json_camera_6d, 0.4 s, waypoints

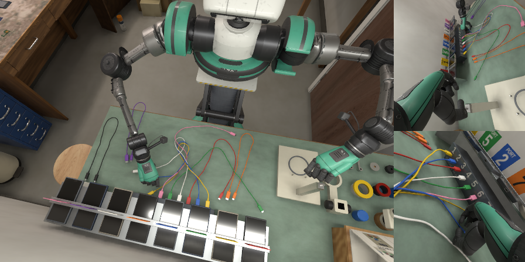R -191 214 908, -6 48 88, 39 82 -42, 4, tips 17 33 106, 18 61 107, 6 44 74, -10 40 66, -22 39 60. L 410 149 676, 9 71 70, 97 -21 9, 14, tips 17 -27 106, 17 -67 108, 7 -44 74, -10 -40 66, -21 -39 60. Base. Camera 909, 0 -42 -91
{"right": {"position": [-0.191, 0.214, 0.908], "rotation": [0.920, -0.312, 0.236, 0.386, 0.821, -0.419], "gripper": 0.004, "thumb": [0.017, 0.033, 0.106], "index": [0.018, 0.061, 0.107], "middle": [0.006, 0.044, 0.074], "ring": [-0.010, 0.040, 0.066], "little": [-0.022, 0.039, 0.060]}, "left": {"position": [0.410, 0.149, 0.676], "rotation": [-0.209, -0.670, 0.713, 0.974, -0.209, 0.088], "gripper": 0.014, "thumb": [0.017, -0.027, 0.106], "index": [0.017, -0.067, 0.108], "middle": [0.007, -0.044, 0.074], "ring": [-0.010, -0.040, 0.066], "little": [-0.021, -0.039, 0.060]}, "base": [0.000, 0.000, 0.000]}

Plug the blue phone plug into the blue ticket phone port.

{"right": {"position": [-0.193, 0.215, 0.909], "rotation": [0.917, -0.320, 0.240, 0.395, 0.819, -0.417], "gripper": 0.000, "thumb": [0.017, 0.037, 0.107], "index": [0.018, 0.057, 0.108], "middle": [0.006, 0.044, 0.073], "ring": [-0.010, 0.040, 0.066], "little": [-0.021, 0.039, 0.060]}, "left": {"position": [0.410, 0.149, 0.676], "rotation": [-0.208, -0.663, 0.719, 0.974, -0.207, 0.091], "gripper": 0.014, "thumb": [0.017, -0.026, 0.107], "index": [0.018, -0.067, 0.107], "middle": [0.006, -0.044, 0.074], "ring": [-0.009, -0.040, 0.066], "little": [-0.022, -0.040, 0.060]}, "base": [0.000, 0.000, 0.000]}
